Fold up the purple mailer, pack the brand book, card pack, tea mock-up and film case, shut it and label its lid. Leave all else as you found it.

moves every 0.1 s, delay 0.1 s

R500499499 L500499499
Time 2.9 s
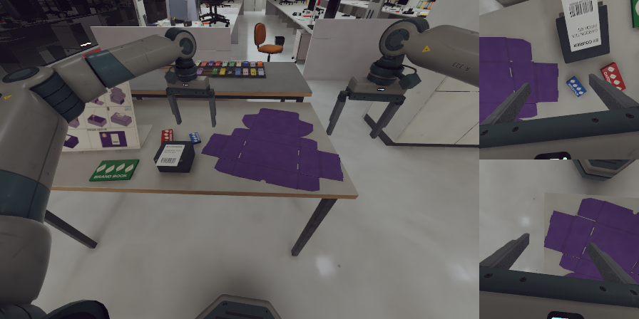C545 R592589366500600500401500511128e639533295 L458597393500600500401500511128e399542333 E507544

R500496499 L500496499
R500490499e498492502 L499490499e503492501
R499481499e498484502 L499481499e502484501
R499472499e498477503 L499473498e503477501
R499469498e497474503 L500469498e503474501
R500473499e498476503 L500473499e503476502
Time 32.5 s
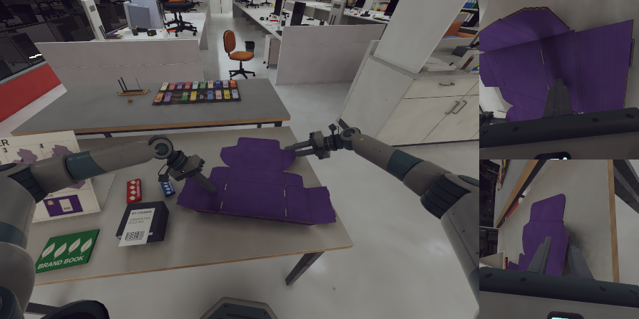C545 R558645406424557533558581494034e627587302 L475649351558582494419558509000e368585306 E507544

R499500499500500500466
hold
R500500499501500500500
R499496498503500500500
R499484496511500502500
R499472493519499505500
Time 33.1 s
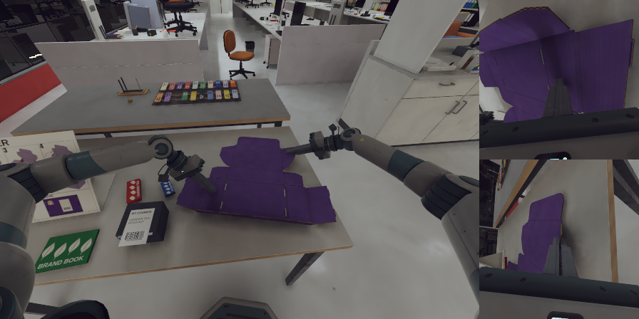C545 R558645405425557533558581495002e627587302 L475649351557582494419558509000e368584306 E507544

R499464489525498506500
R499461485526498507500
R498461482527497507500
R498462479527496507500
R497464477527495506500
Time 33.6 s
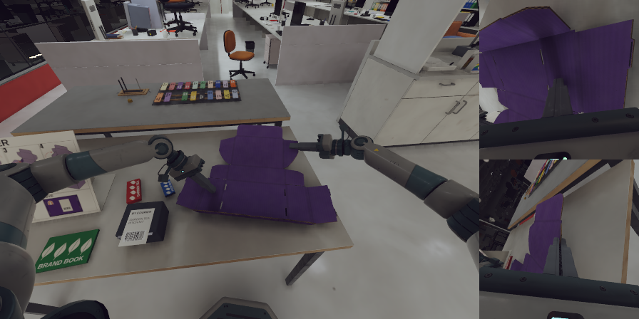C545 R558630401420536549553581525002e638594288 L475649351557582494419558509000e367584306 E507544

R496466474526494506500
R496468472526493506500
R495471470526492505500
R495474467527492505500
R495476466526491504500
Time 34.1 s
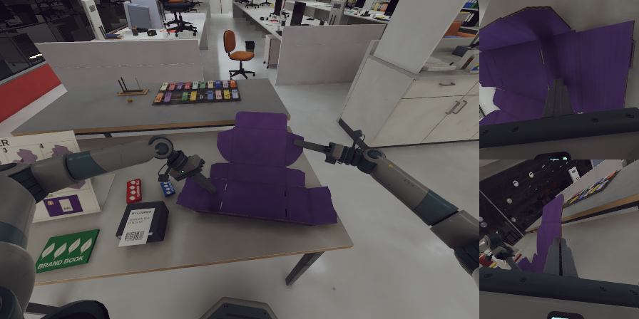C545 R558616390415509552544566561002e640607274 L475649351557582494419558509000e368585306 E507544

R495480464526490504500
R494483464526489503500
R494486463526488503500
R494489462525487502500
R494492462525487501500
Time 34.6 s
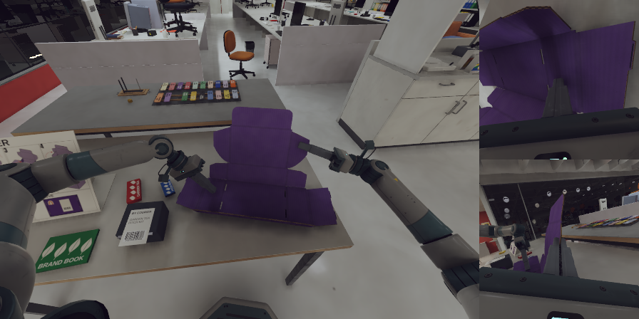C545 R556607375409486539532536588002e635620266 L475649351557582494419558509000e368585306 E507544

R493494461525487500500
R493497461525487499500
R492500461524486498500
R493504462524486497500e493502508
R492506463524486496500
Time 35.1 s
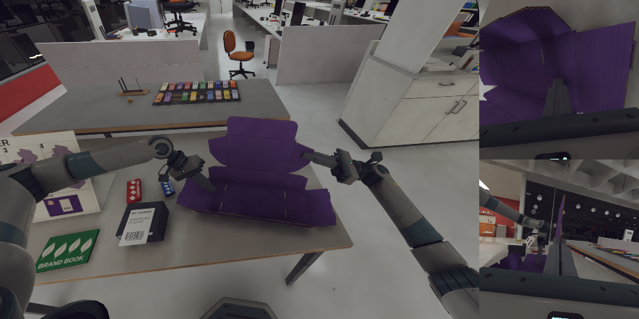C545 R555604358404476514515498599002e630626265 L475649351557582494419558509000e368585306 E507544

R493509466523484495500
R493511468521483493500
R494514471520482492500
R494516472520483491500
R494518473520483489500
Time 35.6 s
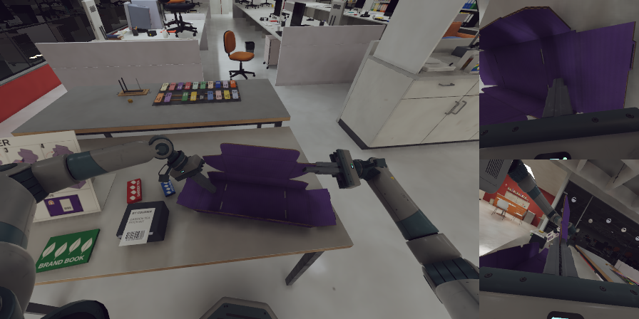C545 R553606343402485484491463592002e629624270 L475649352558582494419558509000e368585307 E507544

R494521474520484488500
R494523475520485487500
R494525477520486486500
R494525478520487485500
R494522480519489484500
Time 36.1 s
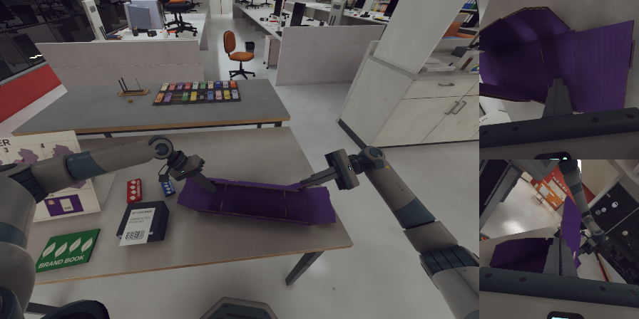C545 R551612332408507463466442574002e629620276 L475649352558581495419558509000e368585306 E507544

R495516486513493489500
hold
R498506498499498497500
hold
hold
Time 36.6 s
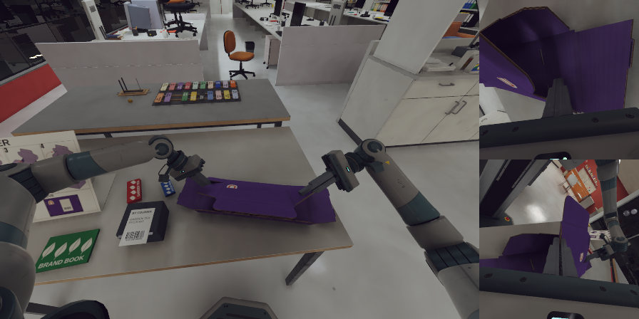C545 R550618326415530457449433554002e631617276 L475649352558582495419558509000e368585306 E507544

R501496508490504505500
R503487518481509512500
R505481526475513516500
R505481529475515515500
R505482531475517514500
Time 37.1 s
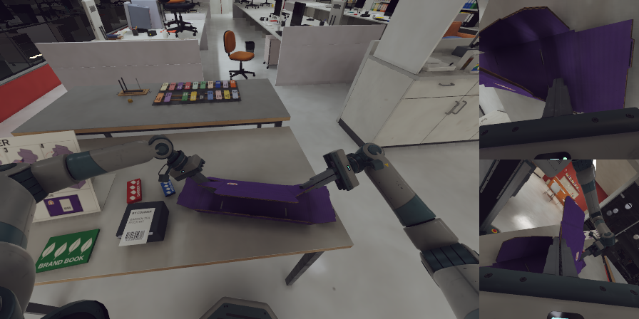C545 R551614331409512460461440570002e629620276 L475649352558582494419558509000e368585306 E507544

R505484532475518512500
R504487533475519511500e502510483
R504489534474519509500
R504491539472516507500
R505493544469512505500
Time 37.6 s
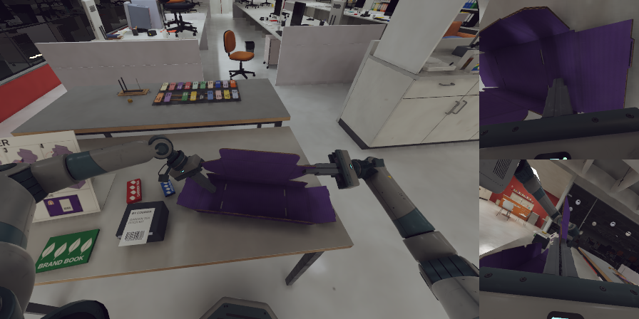C545 R553606345403482486493467594002e628625270 L475649352558582494419558509000e367585306 E507544

R505497549467508503500
R505501551467505503500
R505507552467503502500
R505511549468503502500
R503510534477502501500
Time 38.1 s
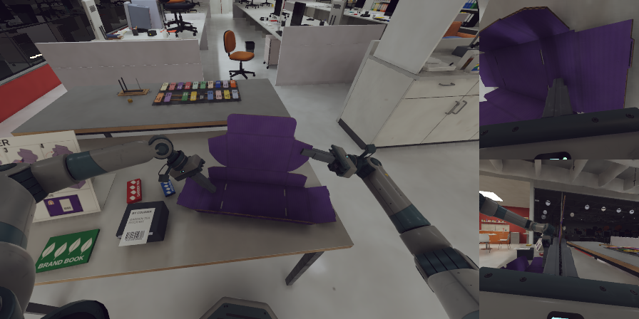C545 R556604366404474509505515599002e627622275 L475649352558582494419558509000e368585306 E507544

hold
hold
hold
hold
R524508495498503496532 L500496498
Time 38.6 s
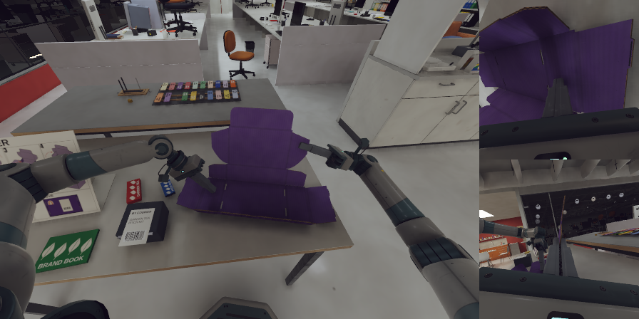C545 R556606375405475516507534594002e625620279 L475649351558582494419558509000e368585306 E507544

R546514491498506493500 L502486497500501503500e503491507
R550514485508504487500 L514479492505500512500e514483521
R534510481520499482500 L529476487511499521500
R519507482527495479500 L540481486514498527500
R511506484529493478500 L544487489514497527500
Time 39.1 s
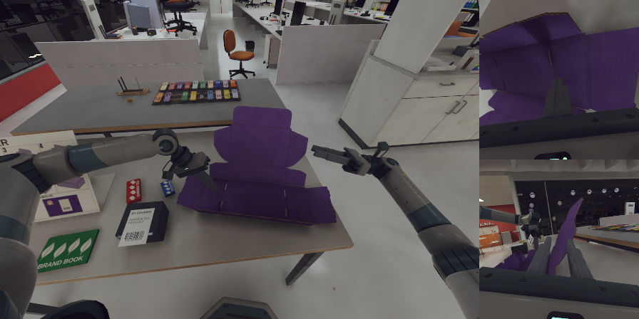C545 R571611370403487519515524596034e634616273 L480643349547588499412547512000e372580312 E507544

R508506485530492478500 L547496493513497524500
R506505486530491478500 L549504496510497520500
R506506486530491478500e511481504 L549511498508497518500
R505506487530491478500 L546512499507497516500
R505508488530490478500 L531509499505498510500
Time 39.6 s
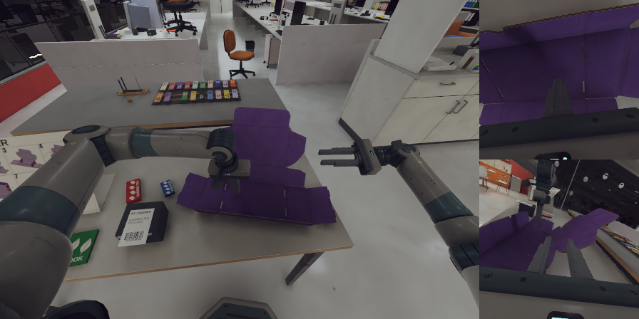C545 R575614364401514507503473596034e639608274 L501642346511598516401509512000e408576335 E507544

R504508490530489478500 L515504499
R502509492530488479500 L501500499501500501500
R500511494529487479500
R499515496528486479500 L499499499
R498518498528484480500
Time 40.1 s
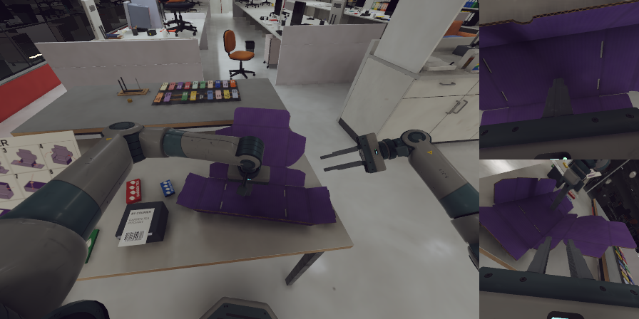C545 R577619360410544505472435571034e644603273 L509645346502598521401499511000e423577339 E507544

R496521500527482480500
R493523502526481480500
R491524504525480480500
R491524505523480482500
R494516503516486487500
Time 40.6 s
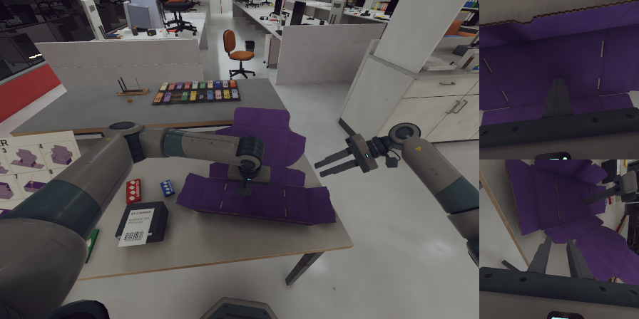C545 R575629360426567506436428526034e643601275 L509645346502598521401499511000e423577339 E507544

R497507501
hold
hold
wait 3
L498499499
hold
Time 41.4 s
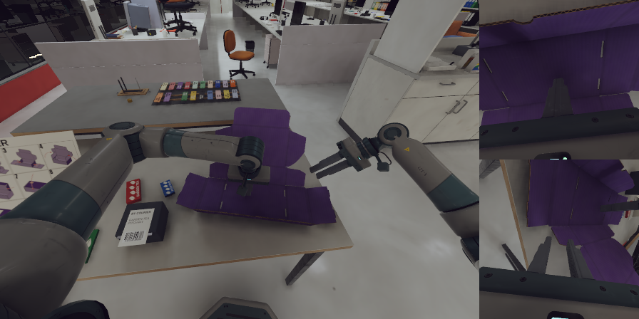C545 R574633361433574507426433508034e642602277 L509645346502598521401499511000e423577339 E507544

R498498498 L498500499
hold
R499499499
hold
hold
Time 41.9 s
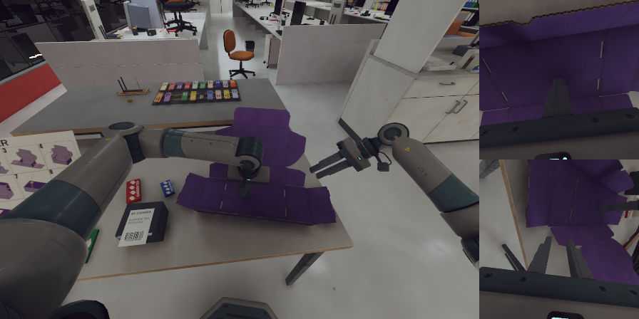C545 R574633361433574507426433508034e642602277 L509645346502598521401500511000e423577339 E507544

R499509506491500501466 L499499499500500500540
R498519513481501502500 L499500499500500500540
R497525519474501503500 L499507501500501499540e499502499
R495525519475501503500 L499514502500501499540e498506498
R482521514483500502500 L499517501500501499540e499507498
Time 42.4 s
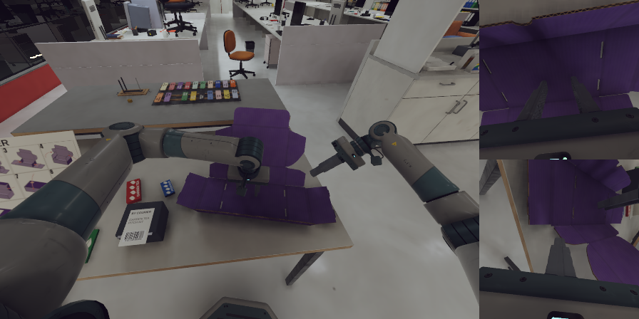C545 R574639366431572493428434521000e634601287 L509646346502598521401500511052e423577339 E507544

R468516507 L499515499500500500520e500509498
R467506495500500499500 L499509498
R474497485504501498500
R482489477510501498500
R482484471517500498500
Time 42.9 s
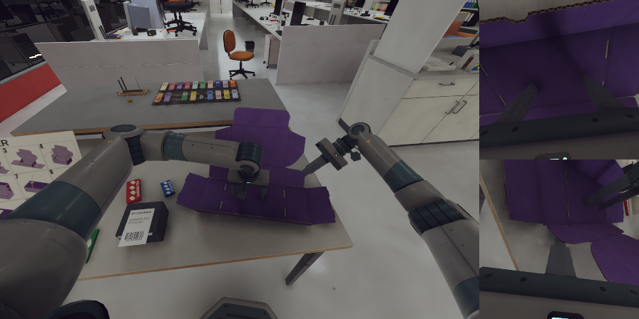C545 R564645368430570483429437531000e625603294 L509650347503598521401500512100e423579338 E507544

R475484471522500497500
R467486473524500497500
R461490475522499498500
R460494476520499498500
R460501486518499499500
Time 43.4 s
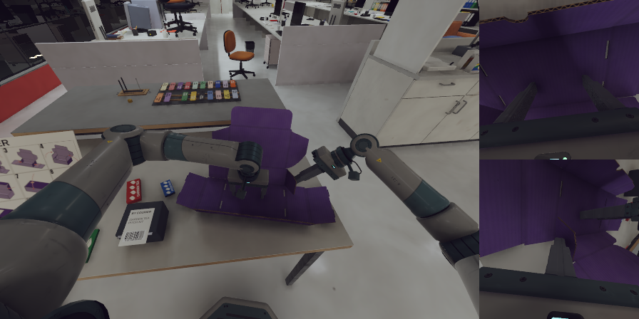C545 R552639355434575508426434509000e636608278 L509650347503598521401500512100e423579339 E507544

R460510500516499499500
R465519516510499500500
R474524526505500500500
R486518522
R495507509500500500500
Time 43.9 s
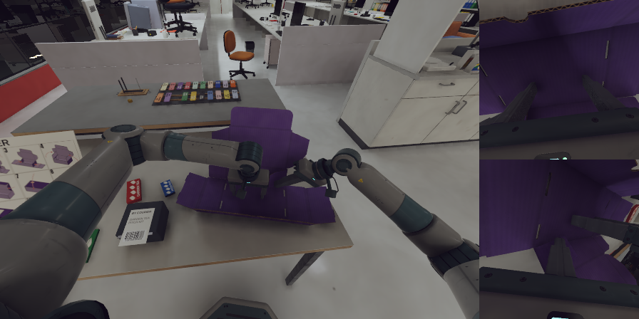C545 R536645357435573523425434495000e631616277 L509650347503598521401500512100e423579339 E507544

R507492482497500500500
R519479456493500501500
R538470445489500501500
R551469447487500501500
R561475455487500501500
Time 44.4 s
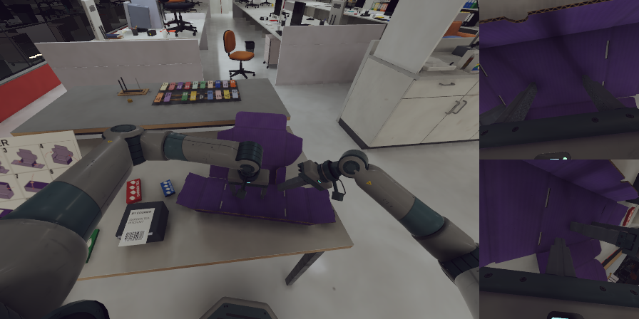C545 R541640347435573519425434499000e638613272 L509649347503598521401500512100e423579339 E507544

R564483459489499502500
R556494450
R541505438
R516519431500500500500
R495529434502500499500
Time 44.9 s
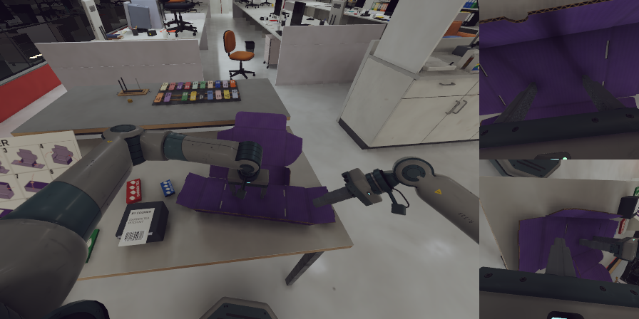C545 R567635325433574509427433508000e657598248 L509650347503598521401500512100e423579339 E507544

R475528455
R464519481
R467507506500499500500
R477499520
R487492530
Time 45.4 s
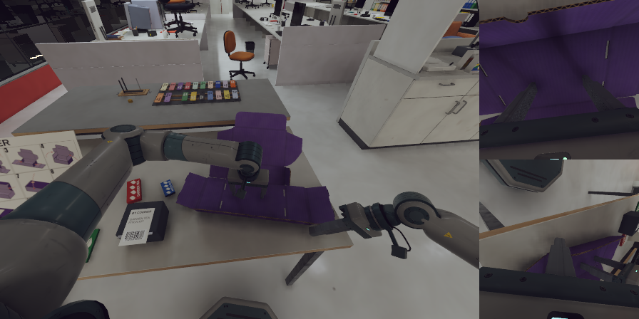C545 R558645309434574510426433507000e658599238 L509650348503598521401500512100e423579339 E507544

R488489536499500500500
R482489538
R474491536498500500500
R469495534
R467499532
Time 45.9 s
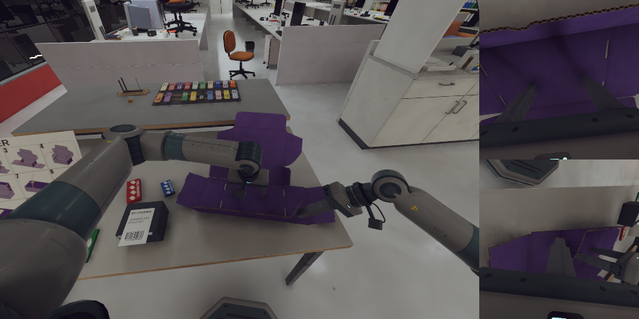C545 R550641324434574509426433507000e649608255 L509650347503598521401500512100e423579339 E507544

R464505520500501500500
R461510503
R464513485
R470514474500500500500
R481510477
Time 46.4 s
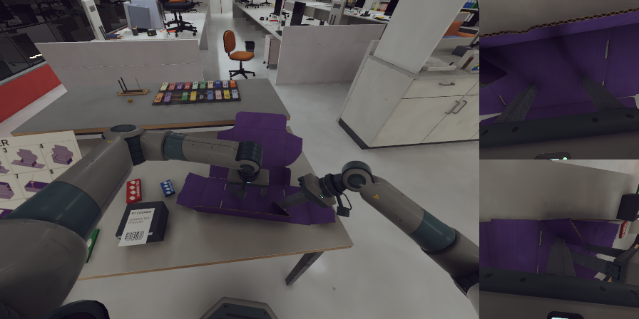C545 R536643331434574508426433509000e638616267 L509650347503598521401500512100e423579339 E507544

R493503490 L498507498
R512487517 L498496498
R528473540 L498483498
R527472539 L498480499
R514483521
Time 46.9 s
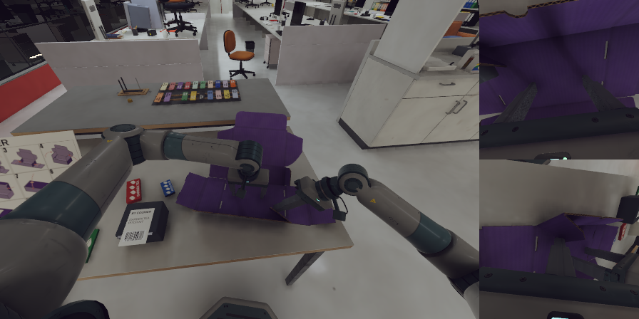C545 R535642331434574508426433509000e638615268 L509648347502598521401500512100e423578339 E507544

R503495504500500500500
hold
hold
hold
hold
hold
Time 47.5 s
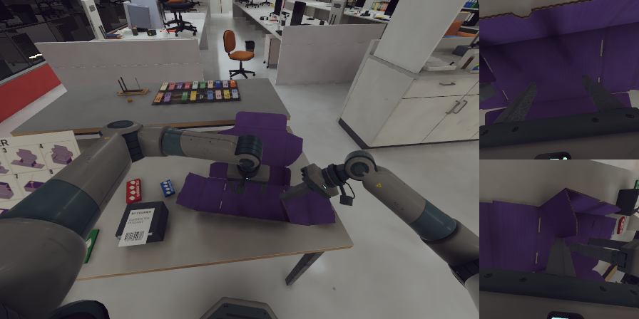C545 R538639336433574508426433509000e638612271 L509645347502598521401500512100e423576339 E507544

R500500500
hold
hold
R499500499
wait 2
L484488497496502489460
L468477495492504479460
